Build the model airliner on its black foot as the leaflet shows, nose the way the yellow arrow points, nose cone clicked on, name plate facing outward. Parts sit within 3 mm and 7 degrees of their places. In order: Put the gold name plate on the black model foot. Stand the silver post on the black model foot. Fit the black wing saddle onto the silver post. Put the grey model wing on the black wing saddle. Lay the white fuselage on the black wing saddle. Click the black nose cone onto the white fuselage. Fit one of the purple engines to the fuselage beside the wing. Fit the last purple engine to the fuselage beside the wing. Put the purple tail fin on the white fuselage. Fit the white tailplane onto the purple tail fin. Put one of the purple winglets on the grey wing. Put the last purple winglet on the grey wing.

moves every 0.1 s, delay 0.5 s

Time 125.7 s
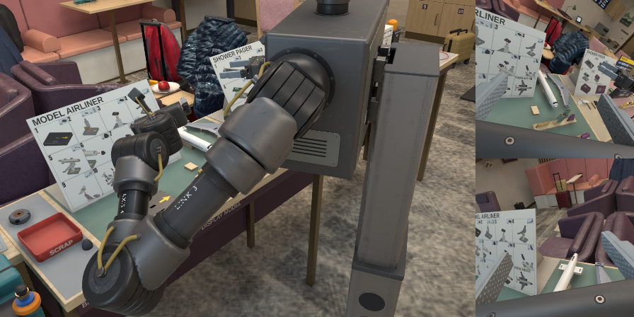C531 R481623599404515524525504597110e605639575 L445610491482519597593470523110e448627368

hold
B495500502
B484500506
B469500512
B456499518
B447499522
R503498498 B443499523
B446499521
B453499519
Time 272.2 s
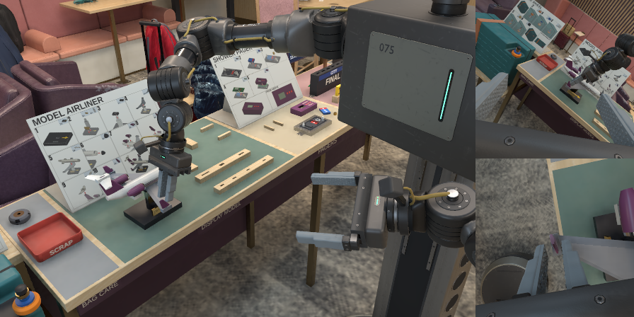C531 R444661471480595477425500566019e466581545 L521610391409519537531470590110e626626327

R527492544
R526494543
R521500535
R515504526
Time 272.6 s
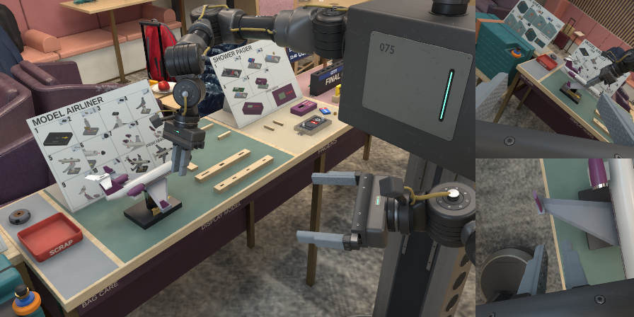C531 R453652488480595477425500566019e473576560 L522610392409519537531470590110e626627327

R508504513
R502502504
hold
hold
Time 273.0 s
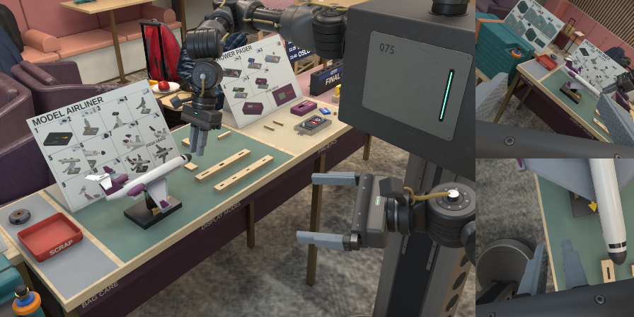C531 R463649506480595477425500566019e488572578 L522610391409519537531470590110e626626327

R489499505499500500538
R476498512499500501500
R464502517499501502500
R458508520498501502500
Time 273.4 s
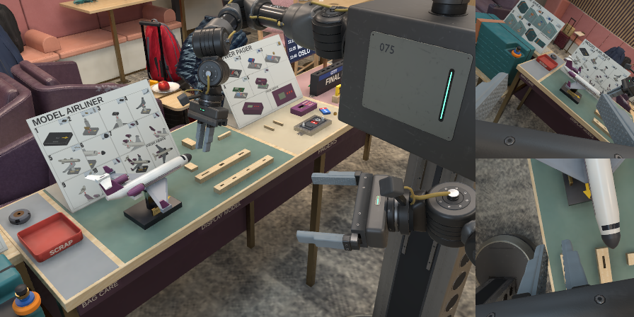C531 R466651511480595477425500566019e495570584 L522610391409519537531470590110e626626327

R462512518
R471512514499500502500
R485507507
R496502502
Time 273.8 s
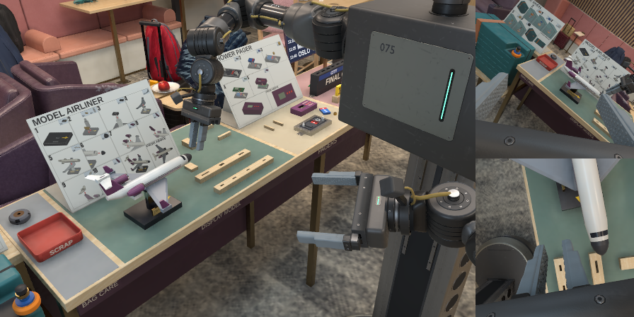C531 R459650514480595476425501566027e496570585 L522610391409519537531470590110e626626327

hold
hold
hold
hold
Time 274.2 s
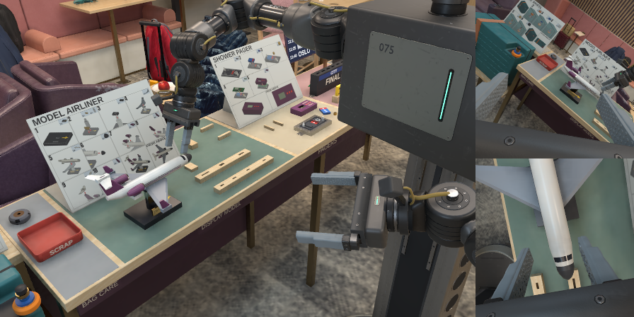C531 R444655520478594474425501566057e496570584 L521610391409519537531470590110e626626327

R500509500
R501518499501500500500
R501523499501499500500
R500523500
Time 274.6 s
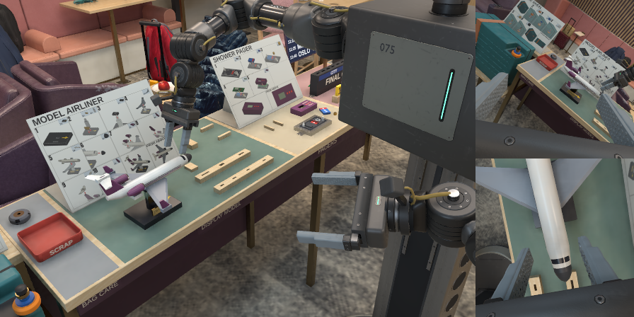C531 R444655520477594474425500566057e495570584 L522610391409519537531470590110e626626327

R500519500
R500514501
R500507500
hold
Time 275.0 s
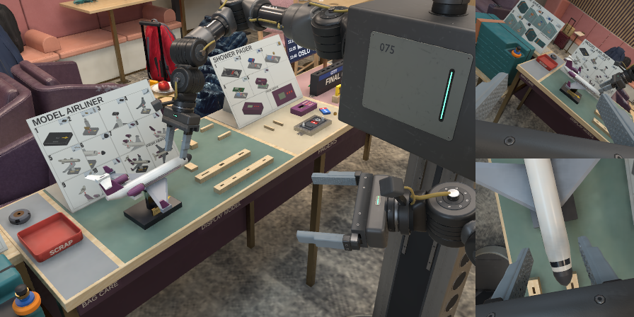C531 R444660520477594475425500566057e494571583 L522610392409519537531470590110e626626327

R501500500
R501500500500500500460
R500500500500500500460
R500500500500500500460
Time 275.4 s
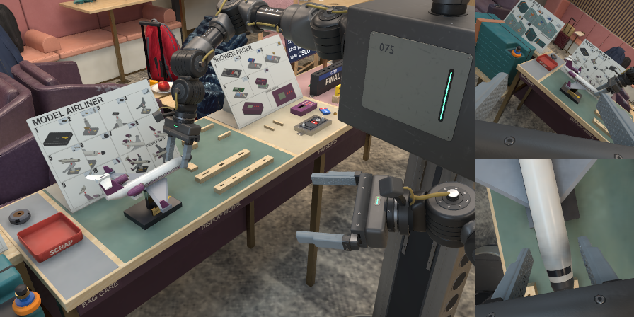C531 R444667520478594475425500566057e492573582 L521610391409519537531470590110e626626327

R500500500500500500460
R500499500500500500464
hold
hold
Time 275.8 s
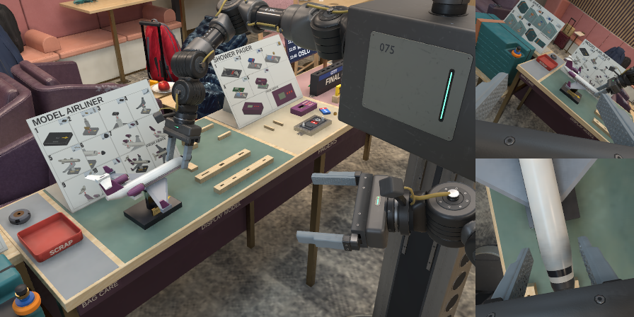C531 R444668520477594475425500566056e492573582 L522610391409519537531470590110e626626327

hold
R500500500
hold
hold
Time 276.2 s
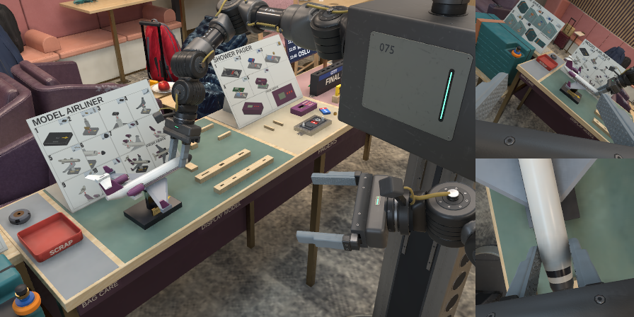C531 R444668520478594475425500566035e492573582 L522610391409519537531470590110e626626327

R500500500500499500500
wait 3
R500499500
hold
hold
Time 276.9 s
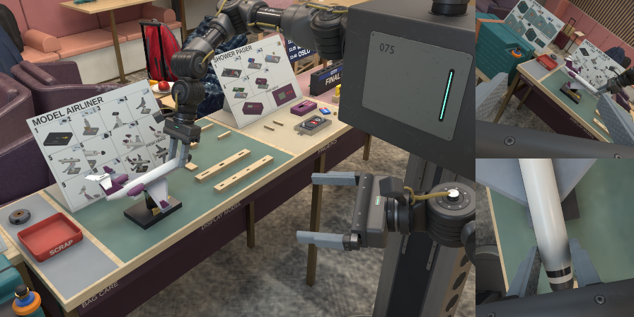C531 R444668520478594475424500565035e492573582 L522610391409519537531470590110e626626327

R500500500
hold
hold
R500500500500500500515
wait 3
R500498500
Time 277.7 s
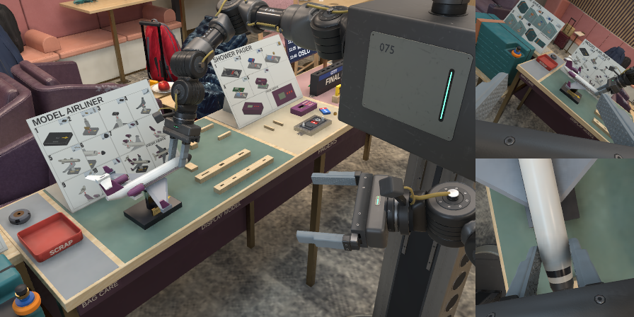C531 R444668520478594475424500565035e492573582 L522610391409519537531470590110e626626327

R500489500
R502478501
R508471507
R517470515
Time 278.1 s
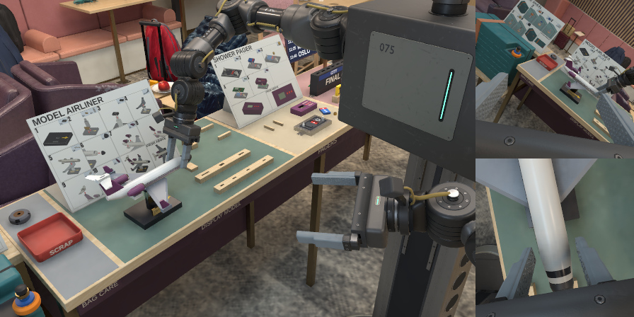C531 R444668520478594475424500565050e492573582 L522610391409519537531470590110e626626327

R527475525
R534481532
R538487536e550485523
R539489537
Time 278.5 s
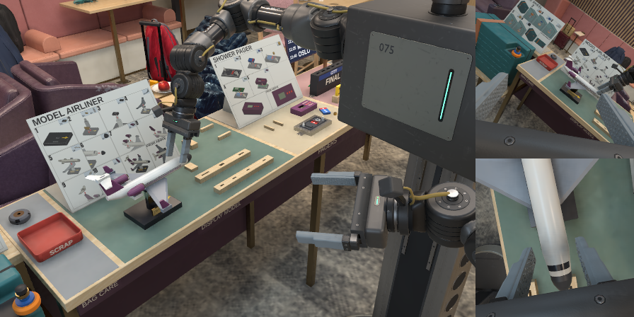C531 R445662520478594475424500565050e494572583 L521610391409519537531470590110e626626327

R539493536
R537495535
R531501530e542491508
R523505522e530497505
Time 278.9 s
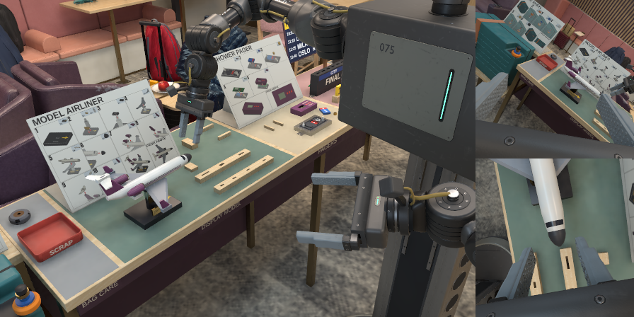C531 R456652532478594475424499565050e507565591 L522610391409519537531470590110e626627327

R512505512500500500500
hold
hold
hold
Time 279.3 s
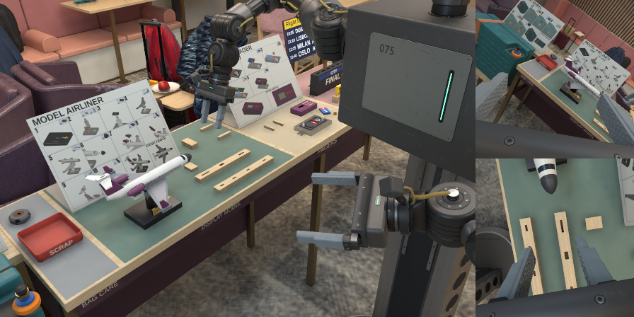C531 R471649548477594475424499565050e529559599 L522610391409519537531470590110e626626327

hold
hold
hold
hold
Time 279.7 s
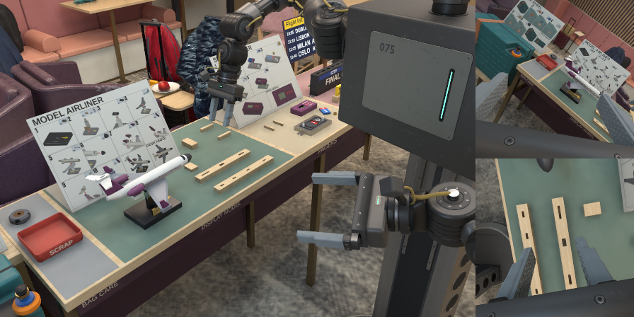C531 R475651552477594474424499565050e537558601 L522610392409519537531470590110e626626327

hold
hold
hold
hold
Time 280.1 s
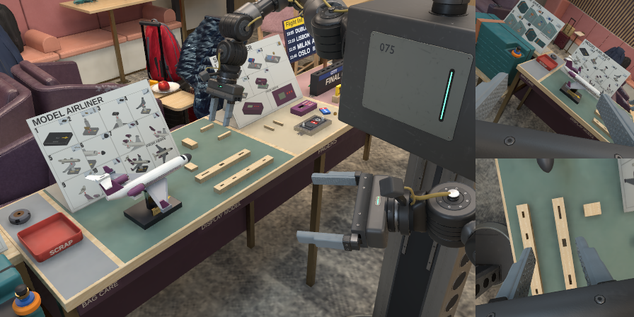C531 R475651552477594475424499565050e537558601 L522610391409519537531470590110e626626327

hold
hold
hold
hold
hold
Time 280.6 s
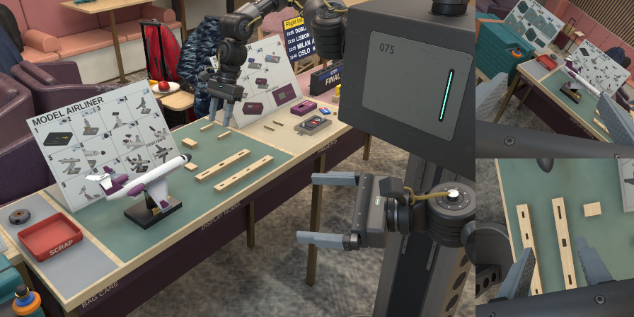C531 R475651552478594475424499565050e537558601 L522610391409519537531470590110e626626327

hold
hold
hold
hold
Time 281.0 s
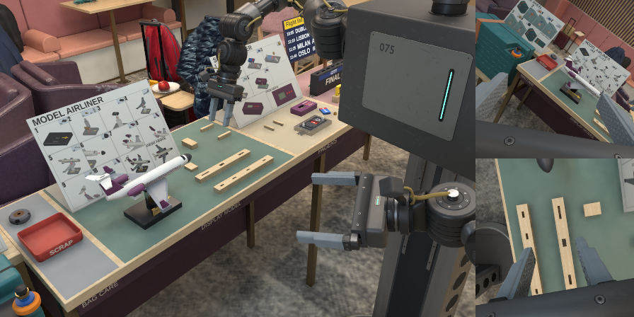C531 R475651552478594475424499565050e537558601 L522610391409519537531470590110e626626327

done
